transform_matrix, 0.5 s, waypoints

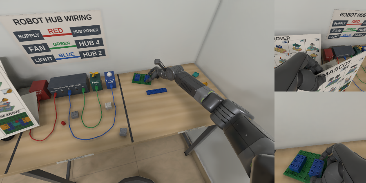R 696 -184 25, 18 60 -78, 95 -30 -2, 30, tips 18 17 124, 16 78 125, 7 45 63, -10 43 56, -22 42 51. L 438 579 352, -13 -64 -76, -94 -16 29, 0, tips 16 -41 124, 21 -53 126, 5 -51 124, -12 -48 121, -28 -50 110. Base. Head -9 45. Camera 96 -10 572, 66 -11 -74, -16 -99 1
right matrix: 0.245 0.953 0.179 0.696 0.738 -0.303 0.604 -0.184 0.629 -0.016 -0.777 0.025; gripper: 0.030; thumb: 0.018 0.017 0.124; index: 0.016 0.078 0.125; middle: 0.007 0.045 0.063; ring: -0.010 0.043 0.056; little: -0.022 0.042 0.051
left matrix: 0.305 -0.944 -0.127 0.438 -0.751 -0.156 -0.642 0.579 0.586 0.291 -0.756 0.352; gripper: 0.000; thumb: 0.016 -0.041 0.124; index: 0.021 -0.053 0.126; middle: 0.005 -0.051 0.124; ring: -0.012 -0.048 0.121; little: -0.028 -0.050 0.110
base: 0.000 0.000 0.000
head: -0.158 0.784

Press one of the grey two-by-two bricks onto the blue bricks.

right matrix: 0.208 0.967 0.146 0.683 0.745 -0.253 0.617 -0.158 0.634 -0.019 -0.773 0.063; gripper: 0.040; thumb: 0.015 0.011 0.125; index: 0.016 0.083 0.125; middle: 0.007 0.044 0.072; ring: -0.010 0.040 0.065; little: -0.021 0.039 0.057
left matrix: 0.306 -0.943 -0.129 0.438 -0.751 -0.156 -0.642 0.579 0.586 0.293 -0.756 0.352; thumb: 0.019 -0.079 0.101; index: 0.019 -0.027 0.112; middle: 0.005 -0.042 0.120; ring: -0.011 -0.042 0.119
head: -0.157 0.783
